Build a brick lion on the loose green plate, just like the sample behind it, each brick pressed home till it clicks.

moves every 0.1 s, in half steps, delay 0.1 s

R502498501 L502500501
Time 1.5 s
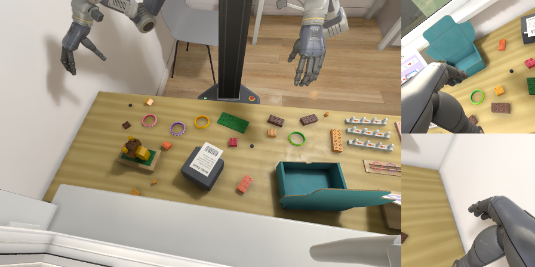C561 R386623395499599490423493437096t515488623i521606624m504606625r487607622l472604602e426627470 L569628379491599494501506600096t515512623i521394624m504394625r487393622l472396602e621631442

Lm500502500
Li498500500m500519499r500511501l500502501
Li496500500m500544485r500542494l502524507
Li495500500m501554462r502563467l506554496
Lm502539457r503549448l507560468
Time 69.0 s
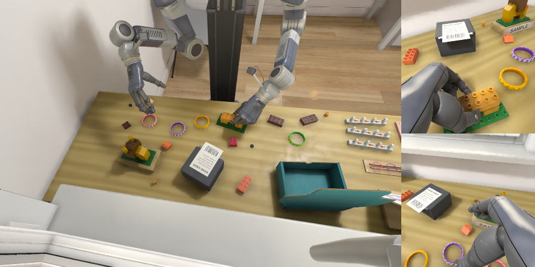C561 R449642369555582484473500404096t515488623i521606624m504606625r487607622l472604602e477643439 L520678366450584521542503590016t516475625i515434625m507455562r490457556l478458551e585634451

L504502498
L506502502
L505502504
L503502505
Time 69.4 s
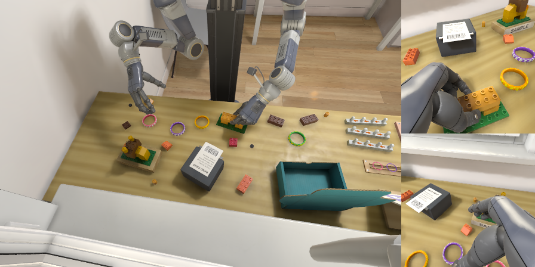C561 R448642368555582484473500404096t515488623i521606624m504606625r487607622l472604602e477643439 L520678366450584521543503590016t516475625i515434625m507455562r490457556l478458551e585634451

L501502506
L498502503
L497502500
hold
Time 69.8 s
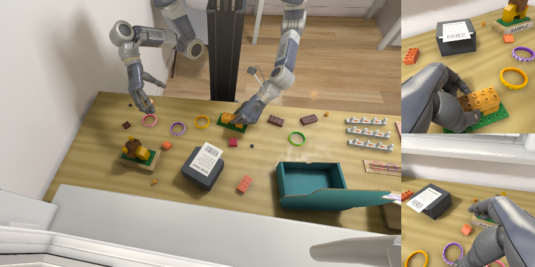C561 R449642369555582484473500404096t515488623i521606624m504606625r487607622l472604602e477643439 L520678366450584521542503590016t516475625i515434625m507455562r490457556l478458551e586634451

hold
L500496500
L500490500
L500490503
hold
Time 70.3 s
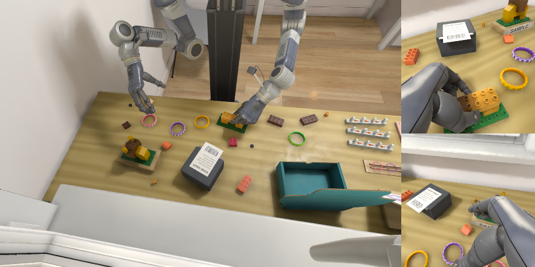C561 R449642368555582485473500404096t515488623i521606624m504606625r487607622l472604602e477643439 L520677366450584521542503591016t515475625i515434625m507455562r490457556l478458551e585634451

L499498504497500500500
hold
hold
hold
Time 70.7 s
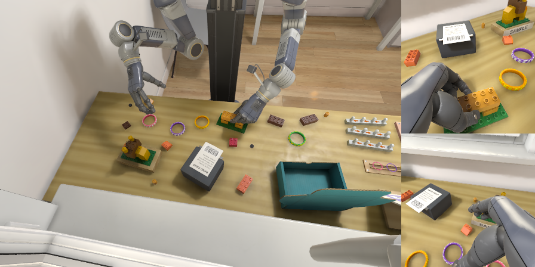C561 R449642368555582484473500404096t515488623i521606624m504606625r487607622l472604602e477643439 L520677367450584520542504590016t515475625i515434625m507455562r490457556l478458551e586633452

L502502501506496499500
L502504501508494499500
L500506500
L499506502
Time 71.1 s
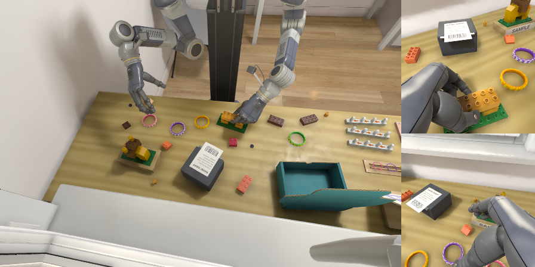C561 R448642368555582484473500404096t515488623i521606624m504606625r487607622l472604602e477643439 L520677367450584522540500592016t515475625i515434625m507455562r490457556l478458551e585634451

L500504503
L500504503
hold
hold
L500500503
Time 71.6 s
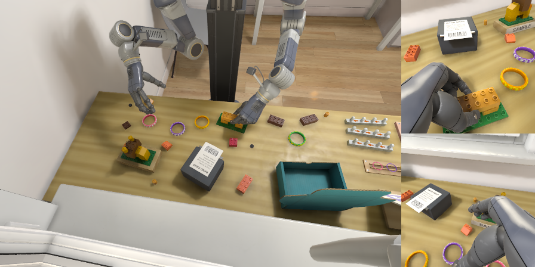C561 R449642368555582484473500404096t515488623i521606624m504606625r487607622l472604602e477643439 L520678367450584521540500592016t515475625i515434625m507455562r490457556l478458551e585634451

L500496503
hold
hold
L499502502
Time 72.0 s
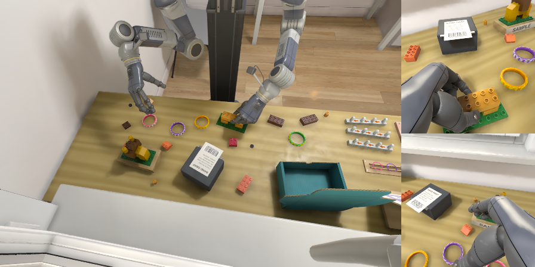C561 R449642368555582485473500404096t515488623i521606624m504606625r487607622l472604602e477643439 L520678367450584522540500592016t515475625i515434625m507455562r490457556l478458551e585634452

L499506502
hold
hold
L502510501496500502500t501481495i503517495m500500501
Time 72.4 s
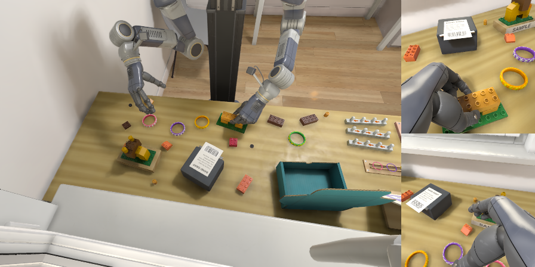C561 R449642369555582484473500404096t515488623i521606624m504606625r487607622l472604602e477643439 L520678367450584522540500592016t515475625i515434625m507455562r490457556l478458551e585634452

L502518501493500502500t503468488i505530488m500501502r500500501l501500501
L502524504493500502500t504456479i507541478
L503526505494500501500t503456479i507542477m500501500
L503526505t503457479m500500499r499500499
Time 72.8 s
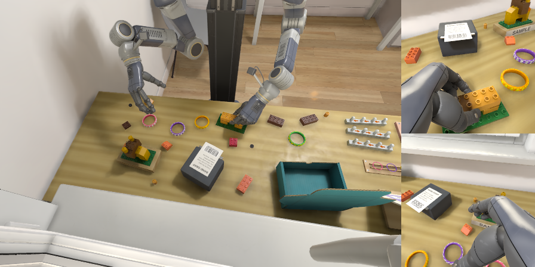C561 R449642369555582484473500404096t515488623i521606624m504606625r487607622l472604602e477643439 L520679367447583517540507592013t517473624i516433625m507456564r490457557l479458552e586633453

L502526504t503458479m500499499l500500499
L502522501507500495500m500499499
L502522501513500493500
L502522501511500493500
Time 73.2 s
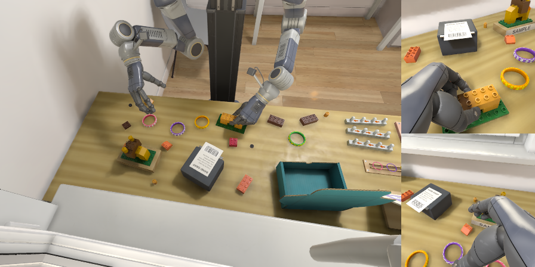C561 R449642369555582484473500404096t515488623i521606624m504606625r487607622l472604602e477643439 L520680367448583520540503592013t518471623i516432625m507455563r489457556l478458551e585634452

hold
L502522504504500495500
hold
hold
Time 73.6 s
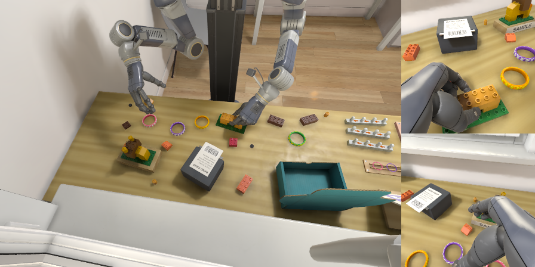C561 R449642369555582484473500404096t515488623i521606624m504606625r487607622l472604602e477643439 L520680367449583521540502592013t518471624i516432625m507455563r489457556l478458551e585634451

L502510501
L502500501502500497500t502468486i505535485
L502500501t501489497i501513497
Lt502501500i501499500
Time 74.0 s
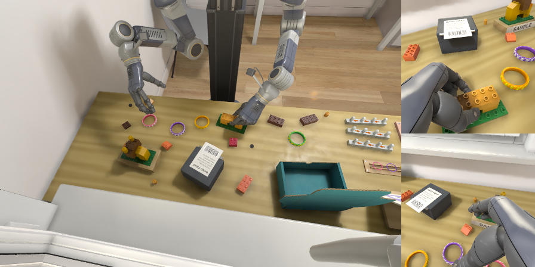C561 R448642368555582485473500404096t515488623i521606624m504606625r487607622l472604602e477644439 L520679366450584521540501592014t516473624i515432625m507455563r489457556l478458551e585634451

L500502503t501501500i501497500
Lt501502500i501496500
Lt500503499i500496500
Lt499506500i499495500m500501505r500500503l500502504
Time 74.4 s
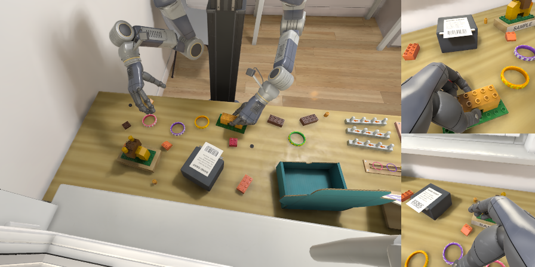C561 R449642368555582484473500404096t515488623i521606624m504606625r487607622l472604602e477644439 L520680367450584522540500592019t518476624i517428625m507455563r489457556l478458551e585634451

Lt498505500i499498500m500502507r500501504l500501503
L500496500t498503501i499501500m500502508r500502507l501502505
L500486500m500500506r500501504l501500503
L502472501r500499503l500500503
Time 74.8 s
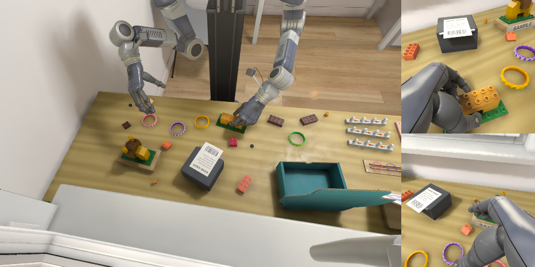C561 R449642368555582484473500404096t515488623i521606624m504606625r487607622l472604602e477643439 L520678366450584522540500592024t516481624i515427625m507457572r490459562l478460556e585634451

L500460503m500499502r500500502l500500502
L500452503r500500502
L500456503m500500501l501500501
L500468500r500501501l501500501
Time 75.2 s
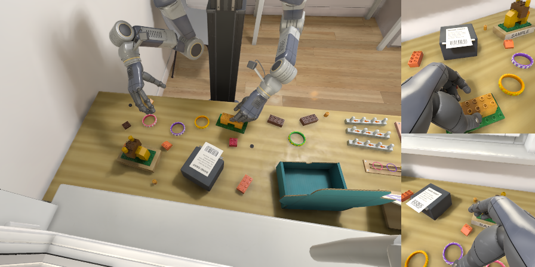C561 R449642368555582484473500404096t515488623i521606624m504606625r487607622l472604602e477643439 L520670367450584521540500592024t516480624i515427625m507456573r490459564l478460558e584634452

L500484500
Lr500501501
hold
Ll500500501
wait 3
L499500502
hold
hold
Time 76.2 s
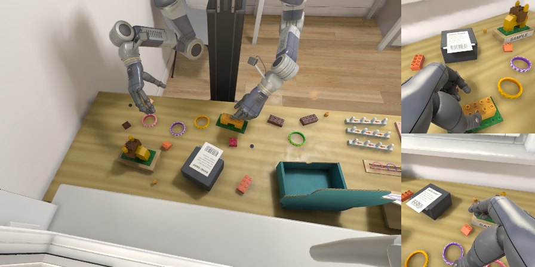C561 R449642368555582484473500404096t515488623i521606624m504606625r487607622l472604602e477643439 L520667367450584522540500592024t516480624i515427625m507456574r490460566l478461560e584635451

hold
B497497500
B489488501
B478476501
B470466501
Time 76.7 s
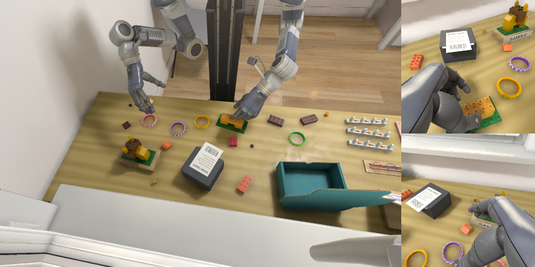C561 R447642371555582485473501404096t515488623i521606624m504606625r487607622l472604602e473643444 L518668369450584522540500592024t515480624i515427625m507456574r490460566l478461560e580634457

B467463501
B470466502
B478475502
B489488501
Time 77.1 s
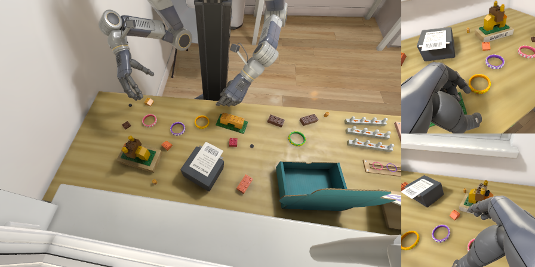C561 R432642389556581484473500404096t515488623i521606624m504606625r487607622l472604602e461643459 L504667387450584521539501592024t515480624i515427625m507456574r490460566l478461560e567635472

hold
hold
hold
hold
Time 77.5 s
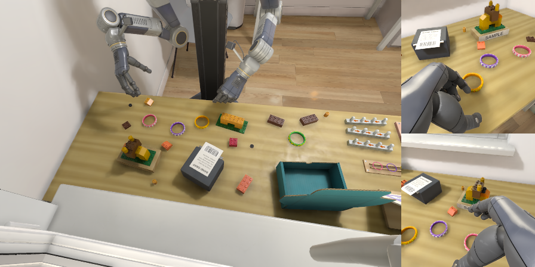C561 R433642389555582485474500404096t515488623i521606624m504606625r487607622l472604602e461643460 L505668387450584521539500592024t515480624i515427625m507456574r490460566l478461560e567635473

hold
hold
hold
hold
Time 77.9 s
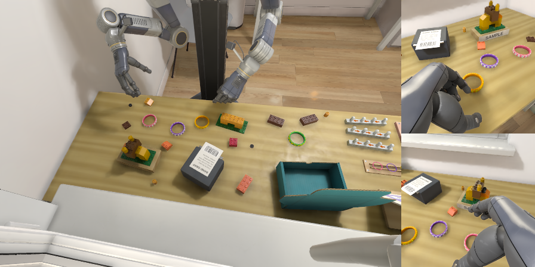C561 R432642389556582485473500404096t515488623i521606624m504606625r487607622l472604602e461643460 L504667388450584521539500592024t515480624i515427625m507456574r490460566l478461560e567635473

L486502489500496500500t500503500i500496500
L469502475500490500500
L459504471500478500500
L458504469500468500500
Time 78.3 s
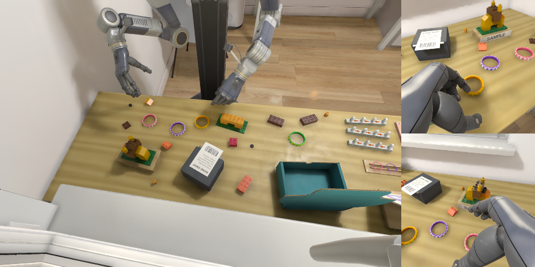C561 R432642389555582485473500404096t515488623i521606624m504606625r487607622l472604602e461643460 L499668384449584518534500594028t515483624i515423625m507456574r490460566l478461560e565637470

L459504471499464502500
L459504471500464503500
L459504471500464503500
L459502471499464502500
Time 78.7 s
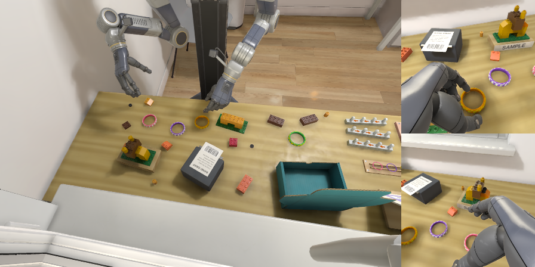C561 R432642389555582485473500404096t515488623i521606624m504606625r487607622l472604602e461643460 L490669377445583505508500600029t515483624i515423625m507456574r490460566l478461560e560639466

L459502471499464502500
L459504471500464500500
L459504471500464500500
L459504471499464502500
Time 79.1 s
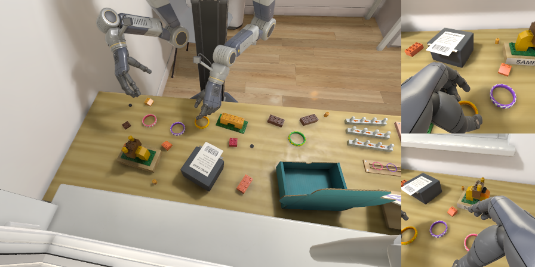C561 R432642389555582485473500404096t515488623i521606624m504606625r487607622l472604602e461643460 L481670369445583490481500598029t515483624i515423625m507456574r490460566l478461560e555643457

L461504469499464502500
L459504471499464502500
L459504471500464503500
L459504471500464503500
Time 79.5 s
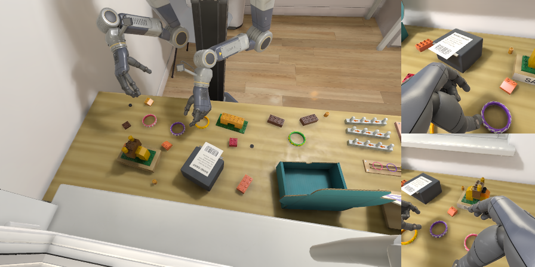C561 R432642389555582485473500404096t515488623i521606624m504606625r487607622l472604602e461643460 L472671362449582475456500590029t515483624i515423625m507456574r490460566l478461560e548646441

L459502471499464502500
L457502471499464502500
L455504470499464502500
L456504468499466502500
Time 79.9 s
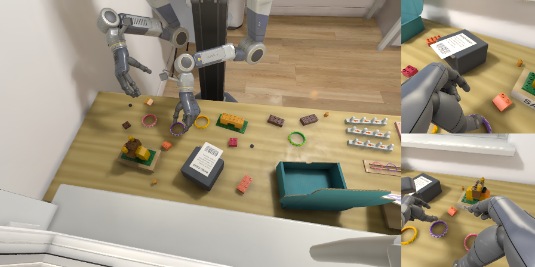C561 R432642389555582485473500404096t515488623i521606624m504606625r487607622l472604602e461643460 L463672354457581461433500574029t515483624i515423625m507456574r490460566l478461560e535643422

L461502472499476502500
L469500478502488501500
L484500488
L495500496500498500500
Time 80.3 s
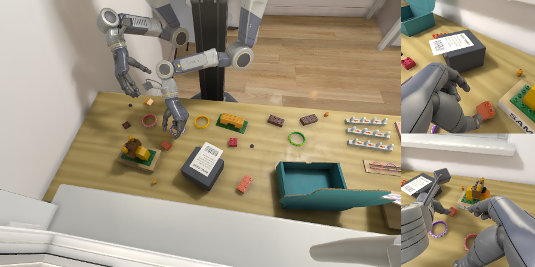C561 R432642389555582485474500404096t515488623i521606624m504606625r487607622l472604602e461643460 L455673348463581454422500563029t515483624i515423625m507456574r490460566l478461560e525639415

hold
hold
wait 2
L504498501
hold
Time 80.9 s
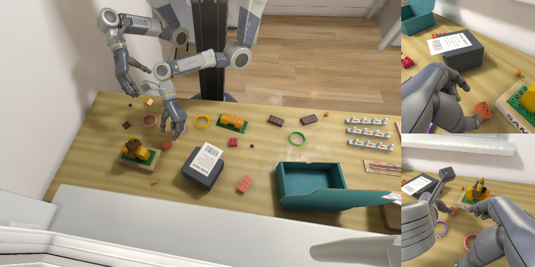C561 R432642389556582485474500404096t515488623i521606624m504606625r487607622l472604602e461643460 L455673348464581454422500562029t515483624i515423625m507456574r490460566l478461560e525639414

hold
hold
L494518495500502500500
L486536489
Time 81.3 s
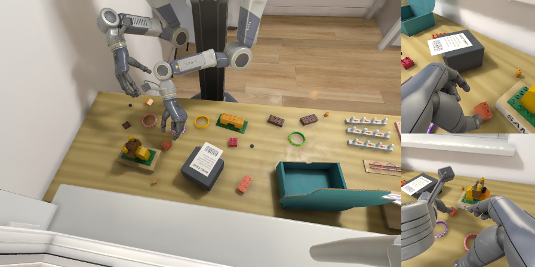C561 R432642389555582485474500404096t515488623i521606624m504606625r487607622l472604602e461643460 L455673347463581454422500562029t515483624i515423625m507456574r490460566l478461560e525639414

L484544485
L485542483
L488534486
L492526491
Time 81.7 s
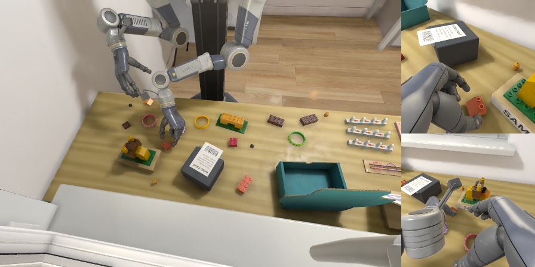C561 R432642389555582485473500404096t515488623i521606624m504606625r487607622l472604602e461643460 L451683344463581454422500563029t515483624i515423625m507456574r490460566l478461560e520636412

hold
L500502500
hold
hold
hold
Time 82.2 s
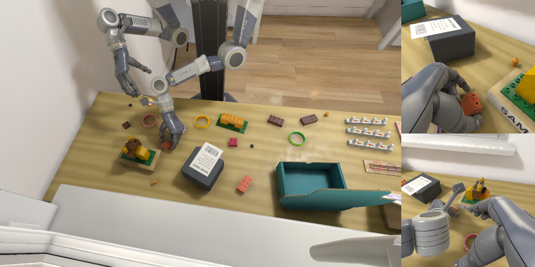C561 R432642389556582485474500404096t515488623i521606624m504606625r487607622l472604602e461643460 L450685343463581454422500563029t515483624i515423625m507456574r490460566l478461560e519636412

hold
Lt500494500i500505500
hold
Lt500494500i500505500
Lt500495500i500504500
Li500504500
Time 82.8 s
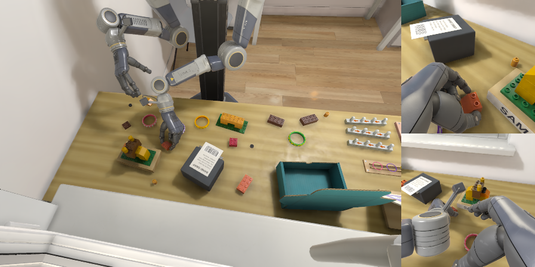C561 R432642389556582485474500404096t515488623i521606624m504606625r487607622l472604602e461643460 L450685343463581454422500563019t516476625i515429625m507456574r490460566l478461560e519636412

Lt500496500i500504500
Lt500495500i500502500
Lt500496499i500504499l501500499
Lt500492498i501509498m500500497r500499498l501500498
Lt500488497i501513497r500500497l501500497
Lm500500497r500500497
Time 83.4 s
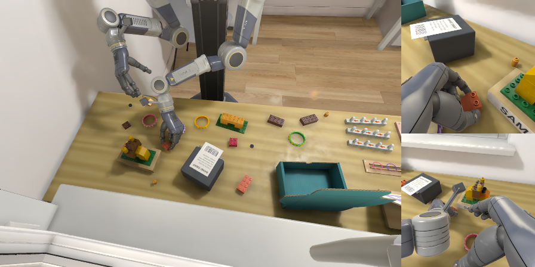C561 R432642389555582485474500404096t515488623i521606624m504606625r487607622l472604602e461643460 L450685343463581454422500563015t515474625i515431625m507456573r490460565l479460559e519636412

Lt501487497i502513497m500500497r500500497l500500497
L504490501m500500497r500500497
L508472503m500500497r500500497l500500498
L525462507500506500500m500500497r500499497l500499498
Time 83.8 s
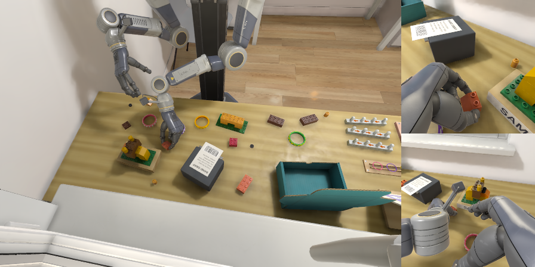C561 R432642389556582485474500404096t515488623i521606624m504606625r487607622l472604602e461643460 L450683343463581454422500563015t515474625i516432625m507456568r490460560l479460555e520636412

L553462514500514500500
L569470519500524500500m500500497r500499497l500499498
L572478518500532500500
L570484517499536502500
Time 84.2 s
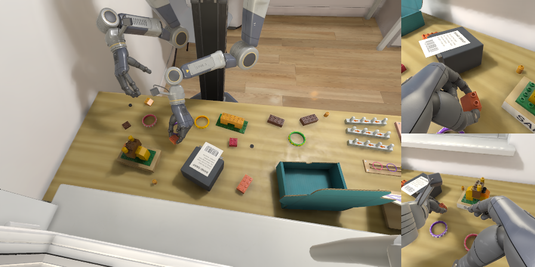C561 R432642389556582485474500404096t515488623i521606624m504606625r487607622l472604602e461643460 L463676346456581462434500575015t515474625i516432625m507456565r490459557l478459552e537644422

L569488516499536502500m500499498r500499499l500499498
L566488516500536500500
L566488516500538500500
L569490516500538500500r500499499
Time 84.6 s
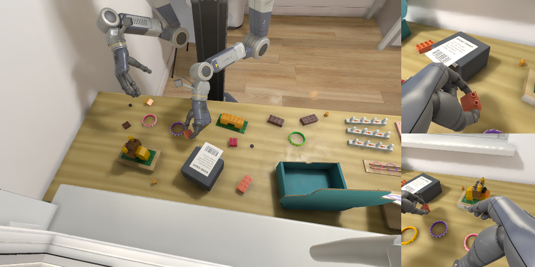C561 R432642389556582485474500404096t515488623i521606624m504606625r487607622l472604602e461643460 L477674350447581476458499591015t515474625i516432625m507455563r490458556l478458551e548646443

L569490516498536499500
L569488516498536499500
L567490515500536500500
L566490516500538500500
